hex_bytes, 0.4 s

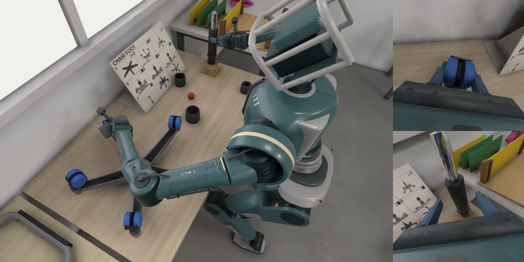R 120 709 1162, -42 41 81, 88 0 47, 78. L -375 837 682, -49 64 60, 77 -1 64, 51. Base. Camera 955, 0 79 61, 100 0 0

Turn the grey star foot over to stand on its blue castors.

8008008008008008004987AFB377AC5377F6A4C9E9800800800
